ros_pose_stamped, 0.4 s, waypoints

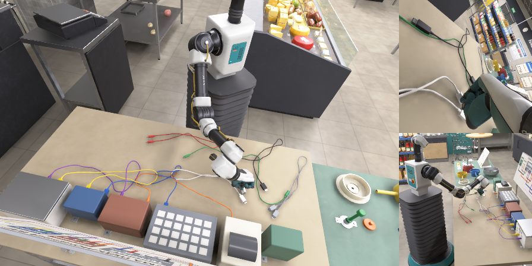R 590 -248 28, 34 1 -94, -4 100 0, 0, tips 21 44 80, 18 48 125, 6 44 75, -10 40 66, -22 38 60. Base. Camera 865 -683 910, -55 36 -75, 47 88 7
pose: {position: {x: 0.5903, y: -0.2479, z: 0.0280}, orientation: {x: -0.018, y: 0.984, z: 0.004, w: 0.175}}
gripper: {position: 0.0000}
thumb: {thumb_x: 0.0213, thumb_y: 0.0438, thumb_z: 0.0804}
index: {index_x: 0.0176, index_y: 0.0476, index_z: 0.1245}
middle: {middle_x: 0.0062, middle_y: 0.0438, middle_z: 0.0745}
ring: {ring_x: -0.0097, ring_y: 0.0403, ring_z: 0.0663}
little: {little_x: -0.0224, little_y: 0.0385, little_z: 0.0600}
base: {forward: 0.0000, left: 0.0000, turn_left: 0.000}

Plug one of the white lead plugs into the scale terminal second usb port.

pose: {position: {x: 0.5924, y: -0.2399, z: 0.0300}, orientation: {x: -0.017, y: 0.985, z: 0.004, w: 0.172}}
thumb: {thumb_x: 0.0213, thumb_y: 0.0439, thumb_z: 0.0805}
index: {index_x: 0.0168, index_y: 0.0480, index_z: 0.1242}
middle: {middle_x: 0.0062, middle_y: 0.0438, middle_z: 0.0744}
ring: {ring_x: -0.0097, ring_y: 0.0396, ring_z: 0.0664}
little: {little_x: -0.0227, little_y: 0.0383, little_z: 0.0604}
base: {forward: 0.0000, left: -0.0001, turn_left: 0.000}
